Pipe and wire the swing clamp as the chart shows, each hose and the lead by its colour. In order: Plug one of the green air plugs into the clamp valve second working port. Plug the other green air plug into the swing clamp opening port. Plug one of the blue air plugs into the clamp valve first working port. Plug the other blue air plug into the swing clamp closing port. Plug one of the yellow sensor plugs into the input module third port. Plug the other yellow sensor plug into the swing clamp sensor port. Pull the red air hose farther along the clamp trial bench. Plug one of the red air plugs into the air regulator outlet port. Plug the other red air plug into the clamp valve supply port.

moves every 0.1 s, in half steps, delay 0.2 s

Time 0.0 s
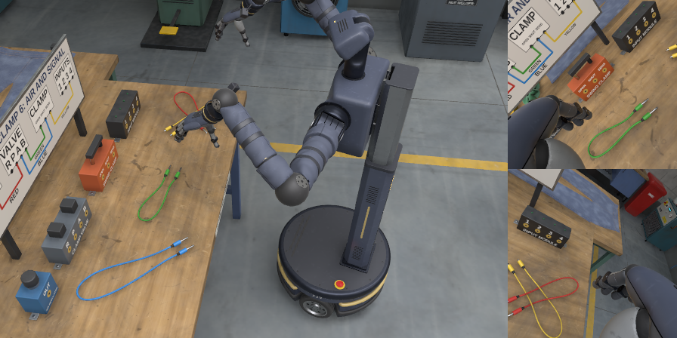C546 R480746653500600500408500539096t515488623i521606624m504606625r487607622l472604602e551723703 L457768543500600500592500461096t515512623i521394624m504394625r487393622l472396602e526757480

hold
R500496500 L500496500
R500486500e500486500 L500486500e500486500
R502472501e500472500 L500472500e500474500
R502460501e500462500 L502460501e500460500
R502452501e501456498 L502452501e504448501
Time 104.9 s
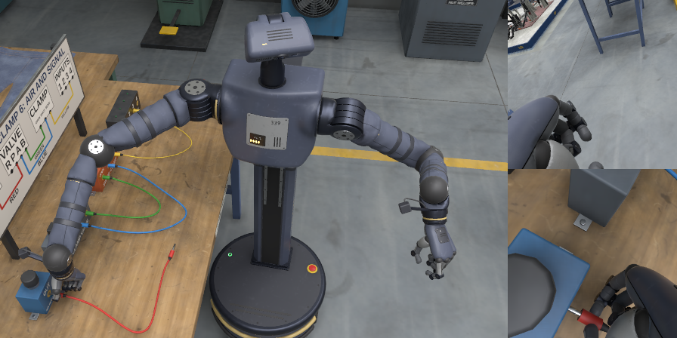C546 R356833440473585454511550586002t517534606i518557608m506546563r490543555l478542551e389746506 L613788435478597490460501592014t517474606i517432608m506456574r490460566l478461559e637779531

R486500502500500503500t502516492i503485491
R483498503t503517490i504484489
R479498502t503518490i503483489
R473500503
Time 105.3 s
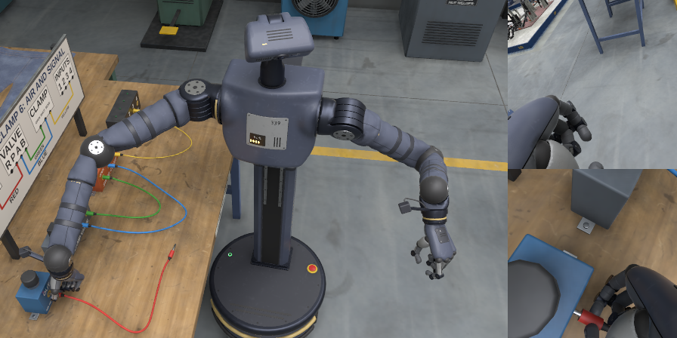C546 R354833440470584455511550586001t517535606i519557608m506546563r490543555l478542551e389746505 L613788435478597490460501592014t517474606i517432608m506456574r490460566l478461559e637779531

R469500502i504482489
R464500501
R468500499
R476500500
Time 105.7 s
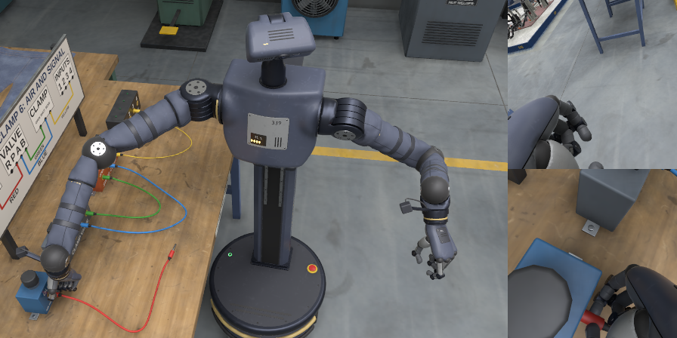C546 R351833440470584455511550586001t516536606i518558608m506546563r490543555l478542551e390747504 L613788435478597490460501592014t517474606i517432608m506456574r490460566l478461559e637779531

hold
hold
R477500501
hold
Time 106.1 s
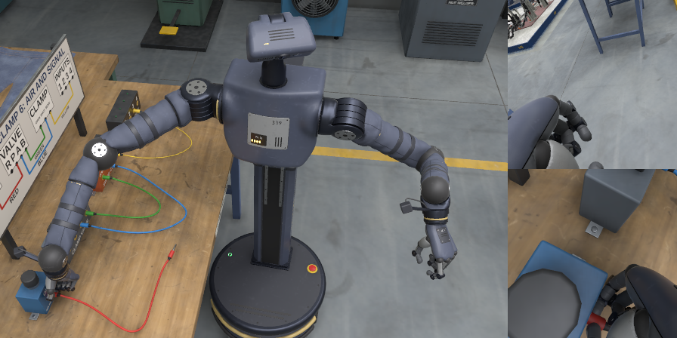C546 R351833440470584455511550586001t515536605i518558608m506546563r490543555l478542551e390747504 L613788435478597490460500592014t517474606i517432608m506456574r490460566l478461559e637779531

R484500501
R494500501
R502500501
R506500502
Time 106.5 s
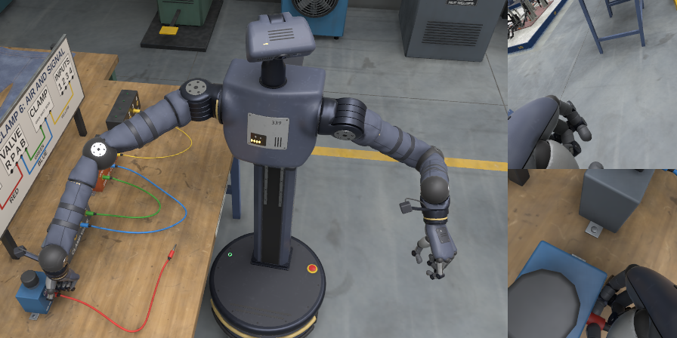C546 R351833440470584455511550586001t516536606i518558608m506546563r490543555l478542551e389747505 L613788435478597490460501592014t517474606i517432608m506456574r490460566l478461559e637779530

R506500502
Rt503515491i504484490
Rt503517490
Rt503518489i504483489
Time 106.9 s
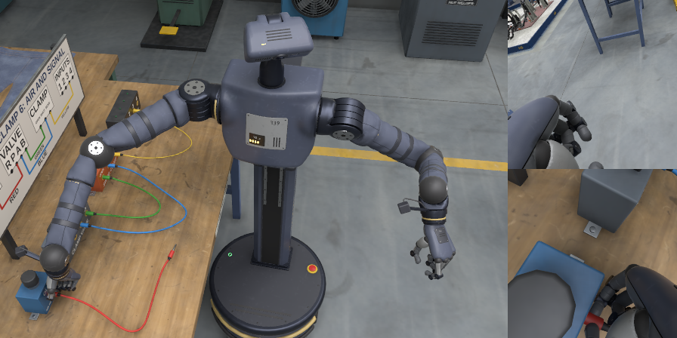C546 R352833440470584455511550586001t517535606i518557608m506546563r490543555l478542551e389746506 L612788435478597490460501592014t517474606i517432608m506456574r490460566l478461559e637779530

Rt502514492i503487492
Rt501505498i501495498
R503500500t500499500i500501500
R501500498t500498500i500502500
R500500500t500497501i500503500
R500498500t500496501i499503500
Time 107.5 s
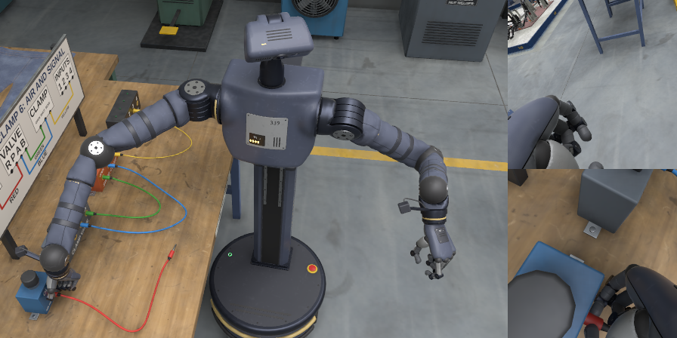C546 R352833440470584455511550586003t517534606i518559609m506546563r490543555l478542551e389746505 L612788435478597490460501592014t517474606i517432608m506456574r490460566l478461559e637779531

R502494501t500493499i499509499m500499505r500498504l500498504
R506484509t500494499i499507499m500498507r500499503l500499503
R513472517500504500500t500497499m500498507r500498507l501498506
R530458524504514498500m500500506r500499503l500499503
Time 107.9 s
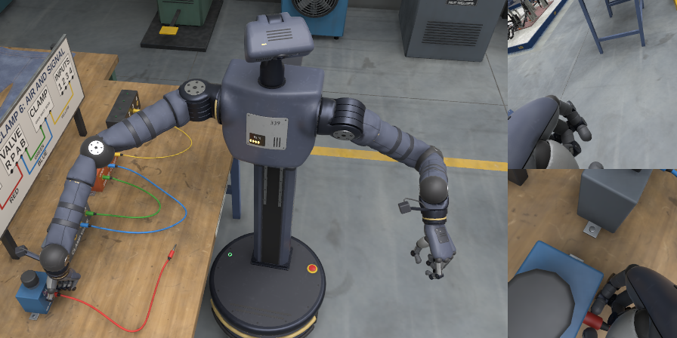C546 R352832441470584455510550586014t517527606i517566608m506544567r490542558l478540553e388745507 L613788435478597490460501592014t517474606i517432608m506456574r490460566l478461559e637779531

R547446527508526499500m500500505r500497504
R566444528512540497500r500498503l500500502
R581450529516552495500r500499503e503470492
R588462529516558492500e507478487 Le499496502
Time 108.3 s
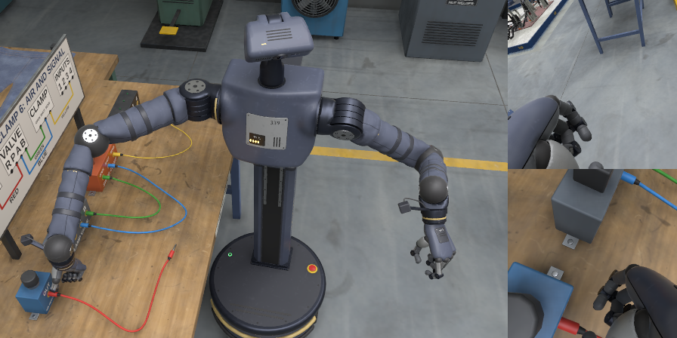C546 R360822446465586463523547585014t517526606i517568608m506544573r490540562l478539556e384737511 L612788435478597490460501592014t517474606i517432608m506456574r490460566l478461559e637779531

R594476531515558489500r500501501l500500502
R596488535517558487500r500501501
R596494538515558486500r500501501
R596498538512558484500l501500501
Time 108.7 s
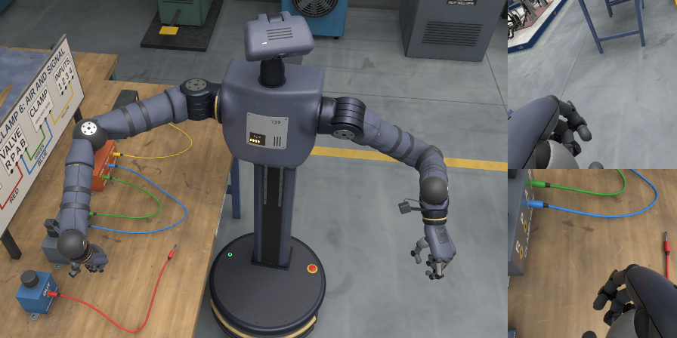C546 R380815454460591489560535572014t517526606i517568608m506544574r490540565l478539559e385734510 L613788435478597490460500592014t517474606i517432608m506456574r490460566l478461559e637778531

R596500538509558484500
R595508536507558483500
R592516537507558480500
R585528537504560481500e482512539
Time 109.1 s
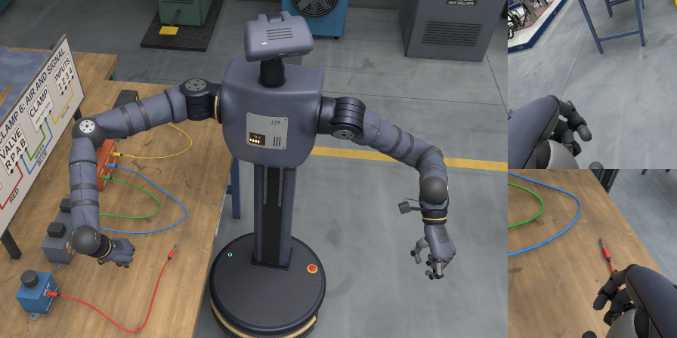C546 R401815463471595512588522541014t517526606i517568608m506544574r490540566l479539560e382736515 L613788435478597490460501592014t517474606i517432608m506456574r490460566l478461559e637778531

R579540535503558482500
R571548532501554481500
R562550527498550482500
R546544521498540486500
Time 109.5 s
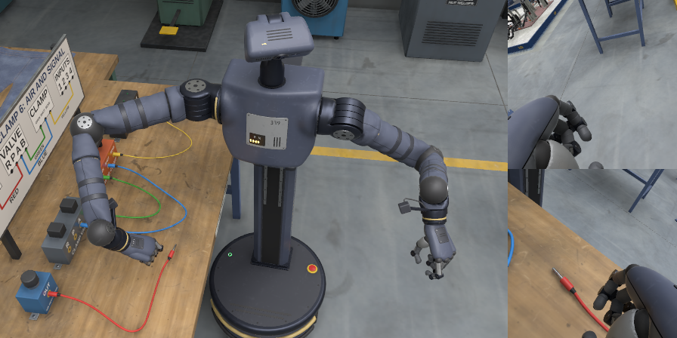C546 R420822471491597524600509500014t517526606i517568608m506544574r490540566l479539560e379740524 L613788435478597490460501592014t517474606i517432608m506456574r490460566l478461559e637779531

R531532515497526490500
R515518506498514496500
hold
hold
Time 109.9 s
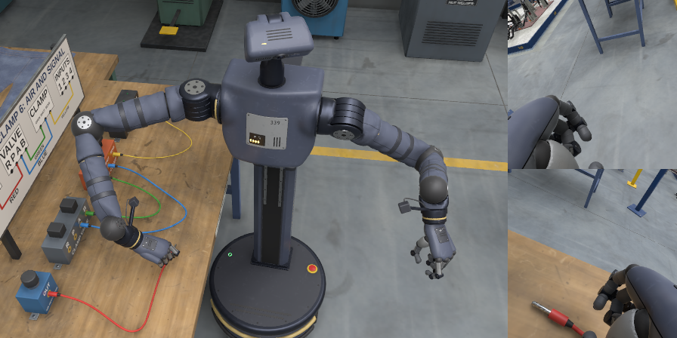C546 R430830476506597523597500475014t517526606i517568608m506544574r490540566l479539560e377743529 L612788435478597490460501592014t517474606i517432608m506456574r490460566l478461559e637779531

hold
R505518514500502497500
R507536527t501503500i501497499m500500499l500500499
R508546533500504500500t501500500i500499500m500500501l500499500
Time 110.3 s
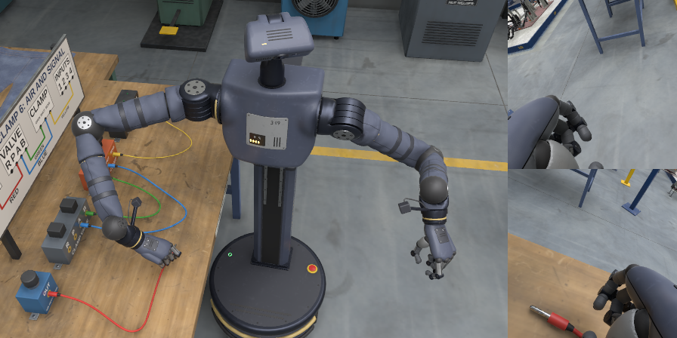C546 R431832476507597523596500473014t517526606i517568608m506544574r490540566l479539560e377744529 L613788435478597490460501592014t517474606i517432608m506456574r490460566l478461559e637779531

R508548530t501503499i501497499m500500499l500500499
R506540519500502500500t500502501i500498501m500500501l500500501
R503528507t500504501i500496501
R500514500t500503501i500496501
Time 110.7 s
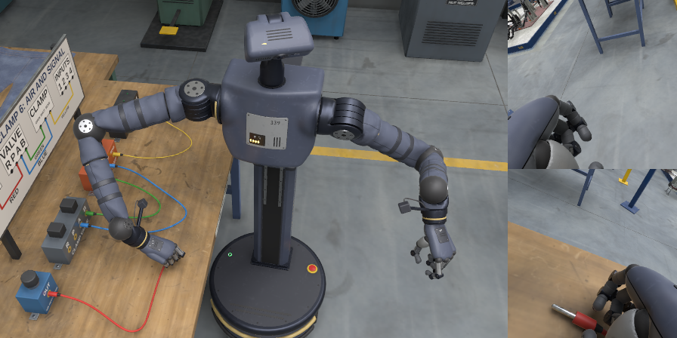C546 R432842482507597523596500471010t518529606i518565607m506543574r490540566l479539560e377747531 L613788435478597490460501592014t517474606i517432608m506456574r490460566l478461559e637779531

Rt500503500i500495500
R500504500i501495500l500500499
Rt500503500i501495500
Ri501495500
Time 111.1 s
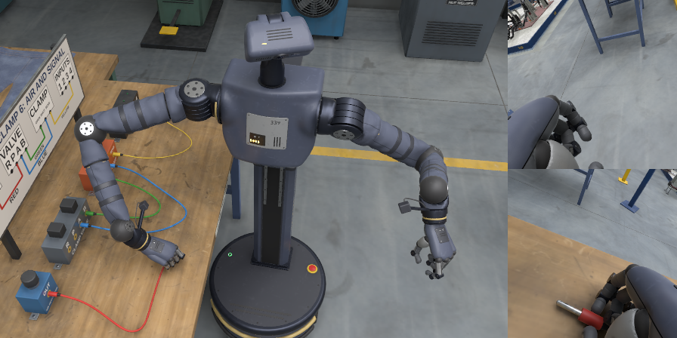C546 R432843482507597523596500471005t518532606i518560608m506543574r490540566l479539560e378748530 L613788435478597490460501592014t517474606i517432608m506456574r490460566l478461559e637779531

Rt500502499i500497498
Rt500509495i501491494m500500497r500500498l500500498
Rt501515491i503486490r500500497
R500498500t501516491i503485490m500500497l501500497
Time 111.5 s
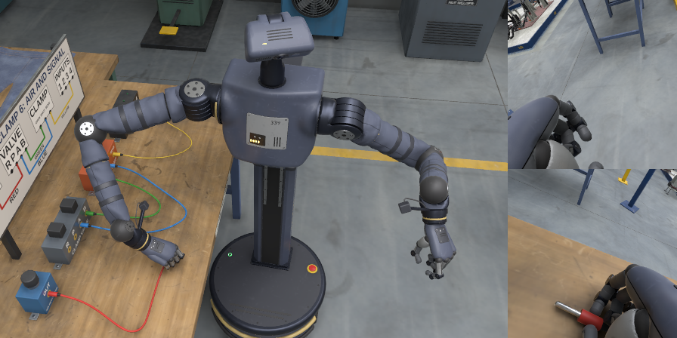C546 R432843482507597523596500471002t518533606i518558607m506543574r490540565l479539559e378748530 L613788435478597490460501592014t517474606i517432608m506456574r490460566l478461559e637779531

R500480500500498500500t502517492i504484491m500500497r500500497
R497458500500494500500t501512495i502487494m500500497r500500497l501501498
R486446502500480500500t501507497i501491496m500500497l501501498
R476444505500466500500t501506497i501493496m500500497r500500497l500500498
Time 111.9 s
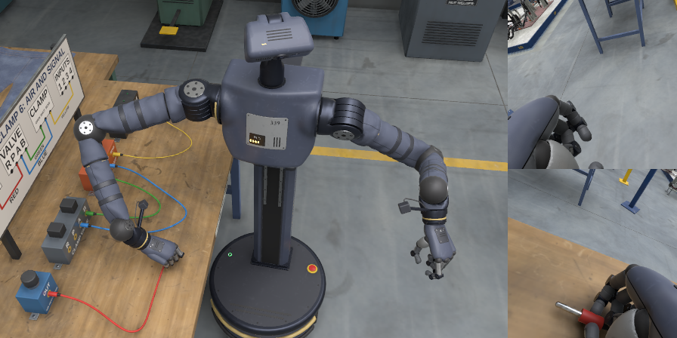C546 R432839482507597523596499473001t518535605i519557607m506544570r490540562l479540556e377746532 L613788435478597490460501592014t517474606i517432608m506456574r490460566l478461559e637779531

R472450504500458500500t501508496i499492495m500500497l500500498
R469458505503454500500t501510495i502490494m500500497r499500497l500500498
R466466505503452500500t501511494i502488493m500500497l500501498e507484470
R465472504502452501500t502513493i503486492m500500497r500501498l500501498
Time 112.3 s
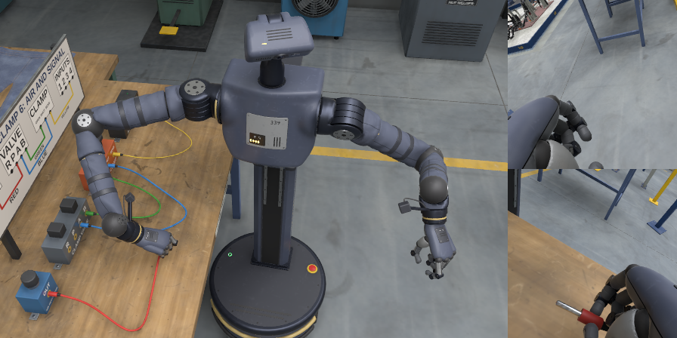C546 R426828484500597524600499503001t518534606i518557608m506544566r490540559l479540553e377743531 L613788435478597490460501592014t517474606i517432608m506456574r490460566l478461559e637779531

R461476506502452501500t502515492i503485491m500501498
R460482508500452500500t502517491i504484490l500501499
R455488507500452500500m500501499r499501499
R454492509502452501500
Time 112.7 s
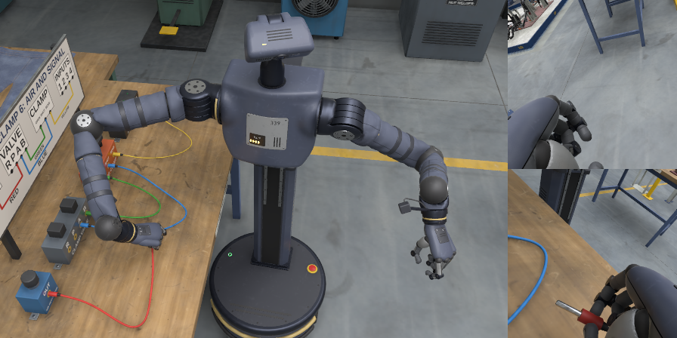C546 R416822485491597521590499543001t518535606i519557607m506544563r491541557l478541551e378740526 L613788435478597490460501592014t517474606i517432608m506456574r490460566l478461559e637779531

R451496509502454501500r499501499
R451500509500454503500
R451502509500452503500
R453504510500452500500
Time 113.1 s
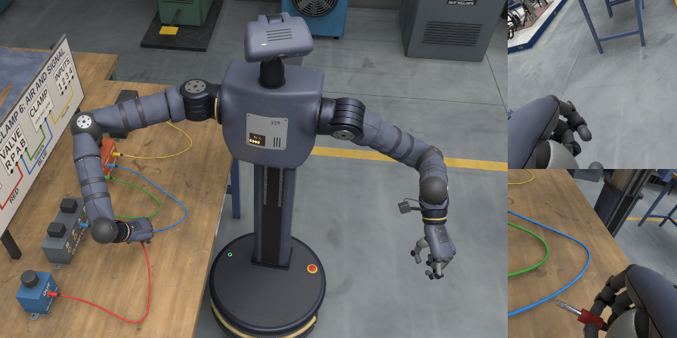C546 R406822487484597518572500569001t518535606i519557607m506545563r490542556l478542551e379739524 L613788435478597490460501592014t517474606i517432608m506456574r490460566l478461559e637779531

R453508510500454500500
R453514510502454501500
R456520510500454503500e502496494
R456526510499454502500
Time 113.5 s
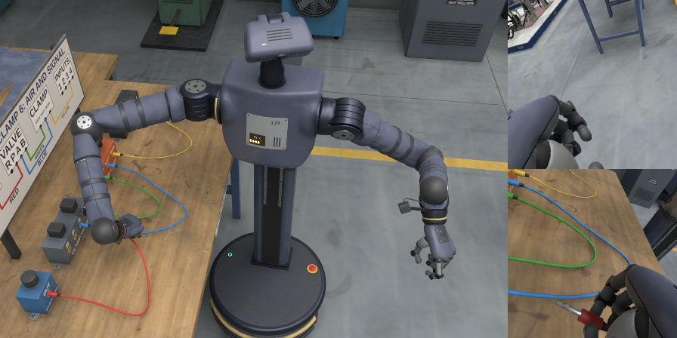C546 R395823489478597511543499590001t518535606i519557607m506545563r490542556l478542551e379739524 L613788435478597490460501592014t517474606i517432608m506456574r490460566l478461559e637779531

R453530508500462500500
R450532508500472500500
R455526507500484500500
R461520506499494502500
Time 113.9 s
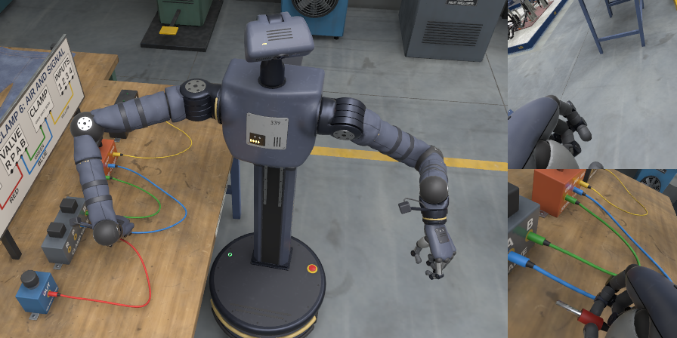C546 R384830490476597504515500599001t518535606i519557607m506545563r490542556l478542551e379740524 L613788435478597490460501592014t517474606i517432608m506456574r490460566l478461559e637779531

R468516504499498502500t502515491i503486491r500501500
R474514506t501510494i502490494r500502499l500500499
R485508504t501507497i502493497m500501499
Ri501493497
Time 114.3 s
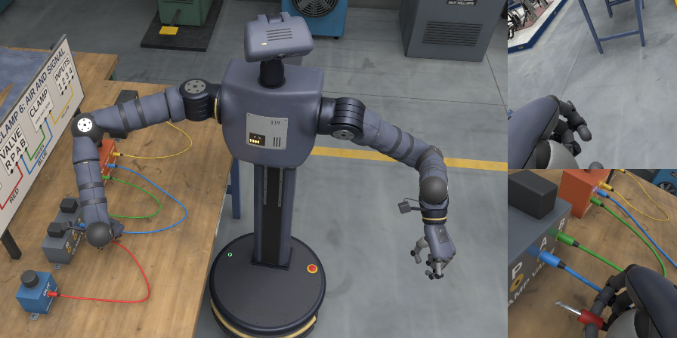C546 R377834491476597503512500599001t518534606i519557607m506545563r490543556l478542551e379741525 L613788435478597490460501592014t517474606i517432608m506456574r490460566l478461559e637779531

hold
Rt500507496m500500501
hold
R484498501500500497500
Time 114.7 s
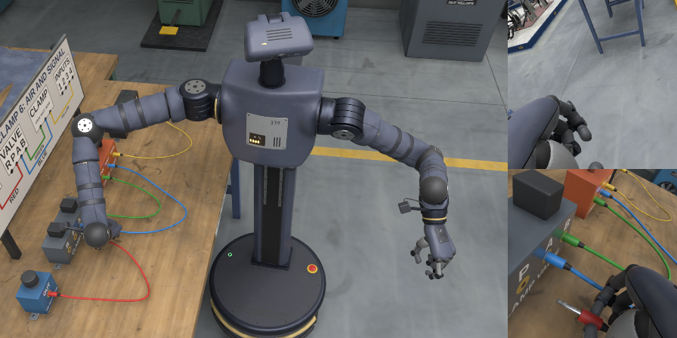C546 R376834492476597503512500599003t519534606i518557608m506546562r490544555l478542550e378741525 L613788435478597490460501592014t517474606i517432608m506456574r490460566l478461559e637779531

R460496503499500494500
R454496506499498494500
R459496505499498494500i502492495r500499500l501500501
R468498504
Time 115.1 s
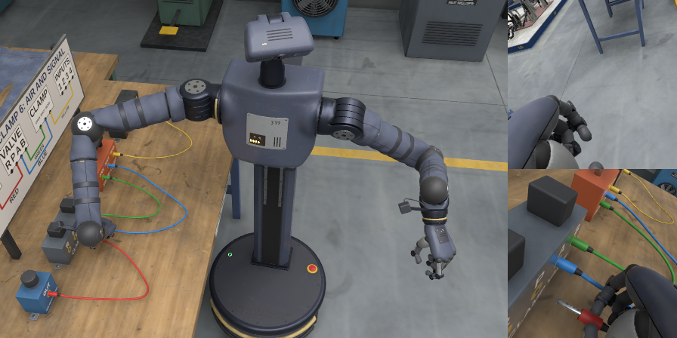C546 R369834492479598502512500599002t518534606i518557608m506546563r490544555l478542550e378741527 L613788435478597490460501592014t517474606i517432608m506456574r490460566l478461559e637779531

R479498502
R489500502
Ri501492496
hold
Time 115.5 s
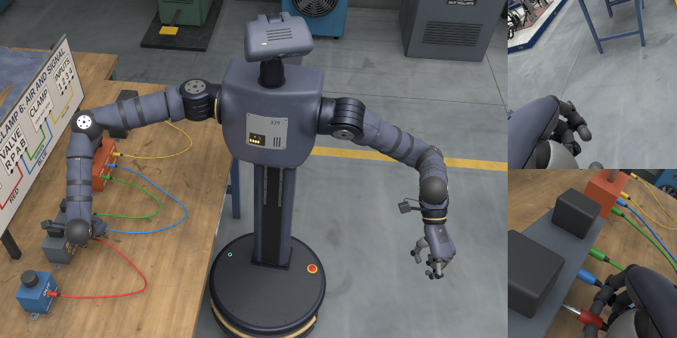C546 R364833493480598502511500599002t519534606i519557608m506546563r490543556l478542551e377741529 L613788435478597490460501592014t517474606i517432608m506456574r490460566l478461559e637779531

hold
R492498501
R484498501
R483500503
